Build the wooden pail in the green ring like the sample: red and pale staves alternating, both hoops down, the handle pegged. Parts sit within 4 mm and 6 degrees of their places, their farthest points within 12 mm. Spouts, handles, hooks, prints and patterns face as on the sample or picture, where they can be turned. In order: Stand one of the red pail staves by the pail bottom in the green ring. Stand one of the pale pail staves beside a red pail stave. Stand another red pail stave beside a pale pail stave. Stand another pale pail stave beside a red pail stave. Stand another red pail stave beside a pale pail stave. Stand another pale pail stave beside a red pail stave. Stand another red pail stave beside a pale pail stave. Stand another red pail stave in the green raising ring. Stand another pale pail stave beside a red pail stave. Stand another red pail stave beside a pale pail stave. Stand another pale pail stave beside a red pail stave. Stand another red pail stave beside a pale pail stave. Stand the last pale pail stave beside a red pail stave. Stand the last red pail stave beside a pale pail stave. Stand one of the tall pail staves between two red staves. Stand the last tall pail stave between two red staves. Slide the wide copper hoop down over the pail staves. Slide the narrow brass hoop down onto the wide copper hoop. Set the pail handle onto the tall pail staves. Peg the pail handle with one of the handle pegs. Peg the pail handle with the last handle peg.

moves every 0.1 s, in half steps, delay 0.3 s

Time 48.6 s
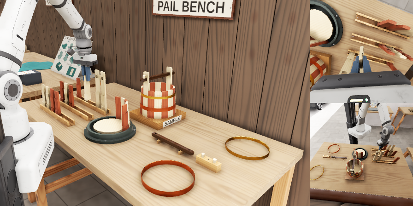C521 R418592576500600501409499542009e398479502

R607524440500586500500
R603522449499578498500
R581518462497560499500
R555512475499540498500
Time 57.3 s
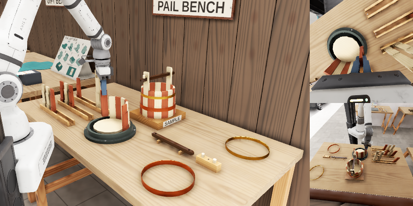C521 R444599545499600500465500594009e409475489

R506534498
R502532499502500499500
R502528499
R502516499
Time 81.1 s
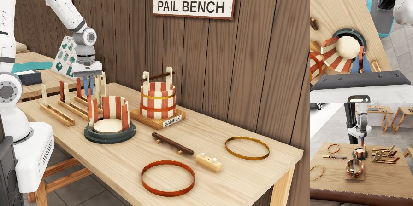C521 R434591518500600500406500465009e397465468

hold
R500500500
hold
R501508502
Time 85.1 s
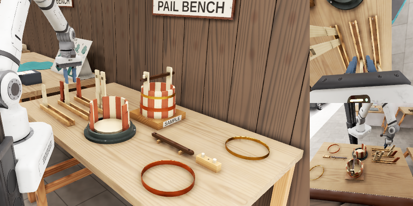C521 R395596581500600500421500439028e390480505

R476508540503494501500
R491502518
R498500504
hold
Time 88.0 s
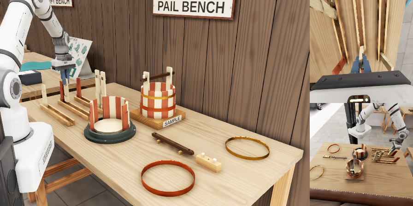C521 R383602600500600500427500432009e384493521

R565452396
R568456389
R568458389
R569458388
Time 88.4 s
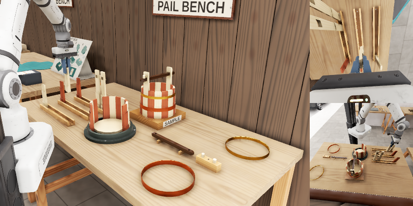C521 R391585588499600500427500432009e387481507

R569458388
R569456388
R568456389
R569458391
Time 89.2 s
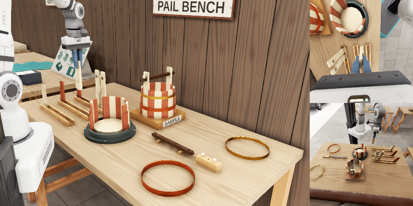C521 R419567542499600501427500432009e390464466

R556482411
R539520440
R523562465
R511602488
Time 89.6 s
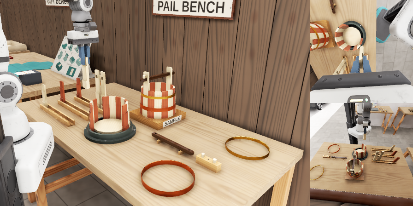C521 R433559520499600501427500432009e385462451

R505624497
R501630502
R501624502
R500598500
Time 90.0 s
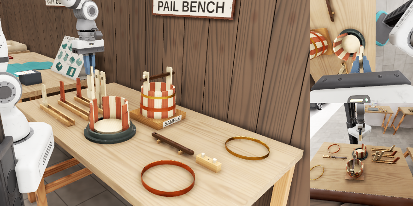C521 R439570511499600500427499432009e387462452

R500566500
R500530500
R500510500
hold
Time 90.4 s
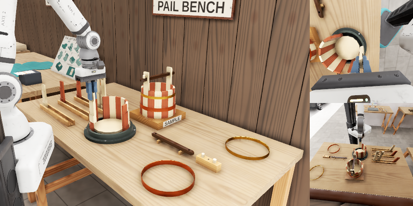C521 R439595511499600500427499432009e399465466

hold
R501512504
R498528508
R500536510
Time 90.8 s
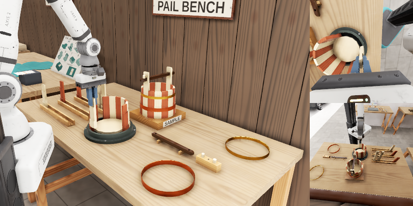C521 R439599511500600500427500432009e402466469

R500534507
R499532503
R498528501
R500516500
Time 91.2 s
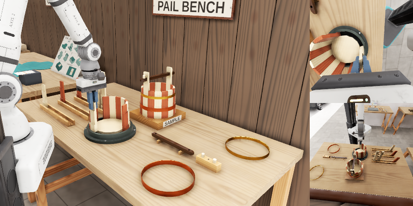C521 R439605513500600500427500432009e405468473

R500504500
R500502500
hold
R500502500500500500519
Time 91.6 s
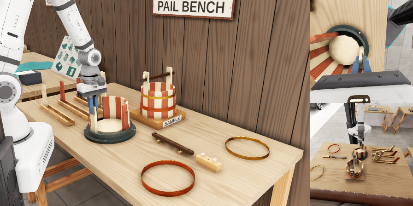C521 R439609513500600500427500432009e409470478

hold
hold
hold
hold
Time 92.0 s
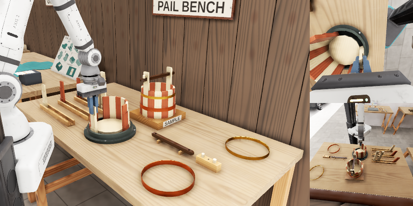C521 R439609513500600500427500432013e409470478

hold
R500496500
R500478500
R500458500
R498438504
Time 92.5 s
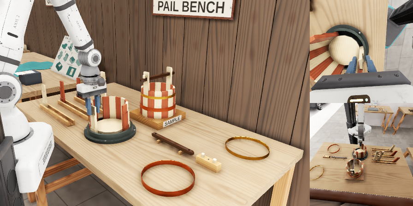C521 R439610513500600500427500432028e409470478

R493428512
R477438535
R459458561
R443478587
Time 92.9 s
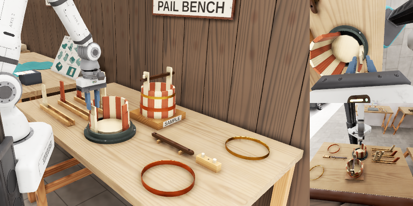C521 R438602513500600500427500432028e404467472

R435486600
R431490605
R431492605
R431492605
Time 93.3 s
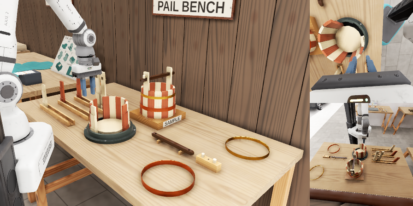C521 R431592525500600500427500432028e397466471

R431492605
R432492606
R432492606
R431492605
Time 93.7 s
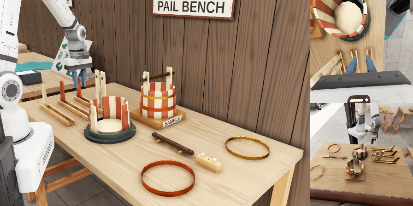C521 R417590546500600499427499432028e395469481

R431494605
R431502605
R432514604
R434528602
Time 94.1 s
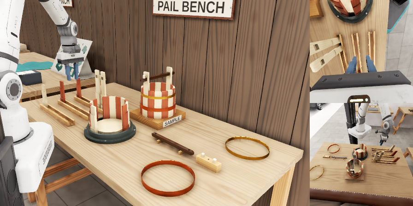C521 R402588568500600499427499432028e391474495

R435538600
R438542595
R443540587
R457530568
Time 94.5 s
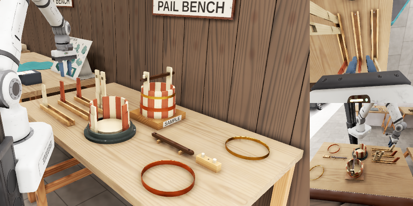C521 R388590589500600499427499432028e386484510

R471520546
R486508522
hold
R500500500
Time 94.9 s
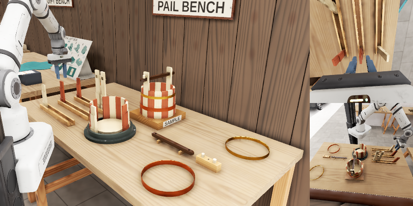C521 R376598607500600499427499432028e380497525

hold
R502502499
R500512500
R500526500
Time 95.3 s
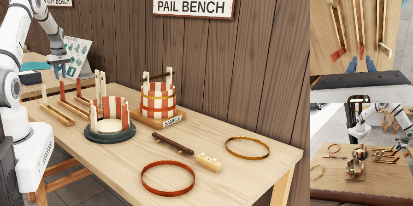C521 R374599610500600500427499432028e379500527

R500538500
R500542500
R500538500
R500532500500500500472
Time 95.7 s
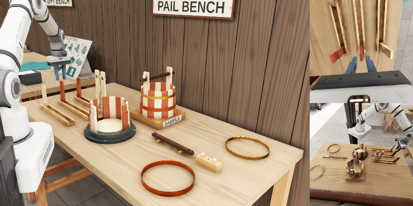C521 R374602610499600500427499432028e379501528

R500516500
R500506500
hold
hold
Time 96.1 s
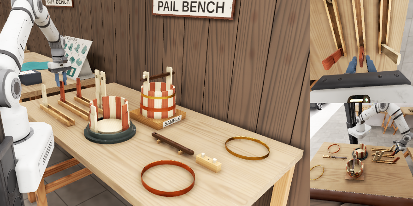C521 R374610610500600499427499432025e379504530

hold
R500496500
R500478500
R500454500
R502424496
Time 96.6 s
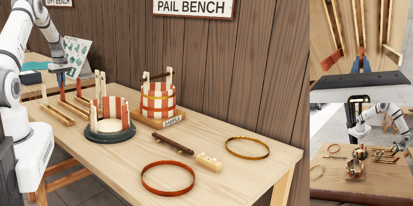C521 R374611610499600500427499432009e379505530

R507406488
R524410467500496500500
R540428442500494500500
R556446419500490500500
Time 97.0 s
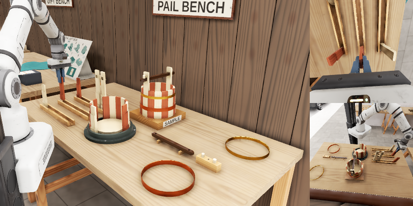C521 R374602610499600500427499432009e379501527

R567458402499490498500
R570464397499490498500
R572464396498488501500
R572464396498488501500
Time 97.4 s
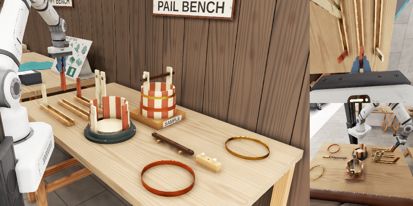C521 R382587599499600500430500429009e383488515

R572466396499488498500
R572464396499490498500
R572464396499490498500
R572464396497488499500
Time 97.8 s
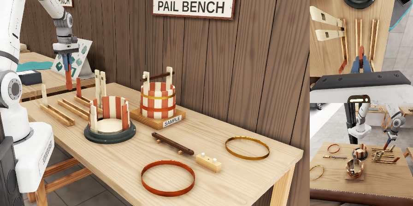C521 R396579578499600500436500423009e389475497

R572464396497488499500
R572464396499490498500
R572464396499490498500
R572464396499488498500
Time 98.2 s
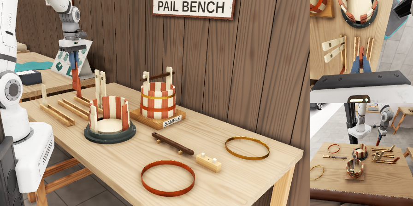C521 R411572556499600500442500418009e391467478

R574464395497488499500
R575464396497488499500
R571466399497490499500
R564478409499490498500
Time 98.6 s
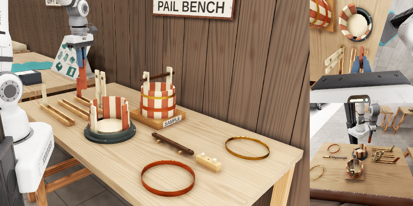C521 R426565535500600501449500414009e389463461

R552496424499492498500
R537534451
R522572475497498499500
R509606492498498501500
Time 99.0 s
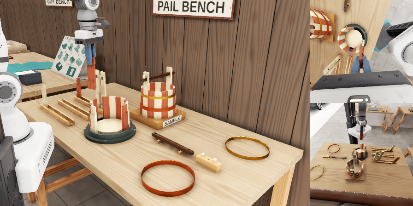C521 R440558514499600501456500410009e385462450

R503622498500498500500
R500626500
R501618502
R501590502
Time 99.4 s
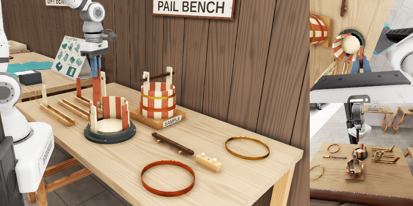C521 R445571507499600500458499409009e389463454

R500560500
R499528498
R500510500
hold
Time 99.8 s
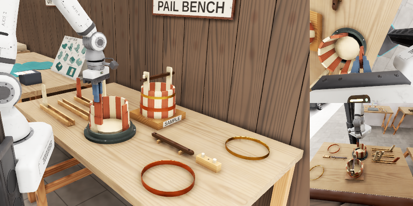C521 R446595507499600499458499409009e402466466

hold
R499512506
R497526509
R497536509
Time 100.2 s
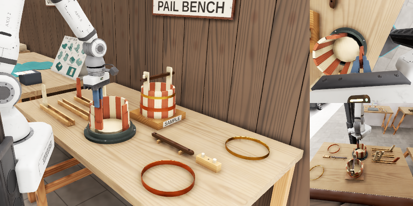C521 R445599507500600500458500409009e405467468

R497534507
R498532504
R498528501
R498516501
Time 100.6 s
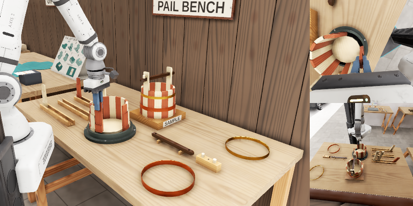C521 R445604509500600499458499409009e408468472

hold
hold
hold
R500500500500500500519
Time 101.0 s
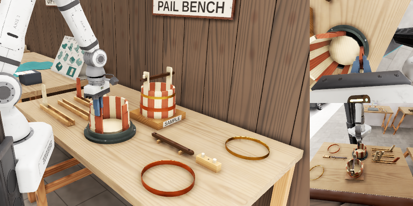C521 R445609509500600499458499409009e411470476

hold
hold
hold
hold
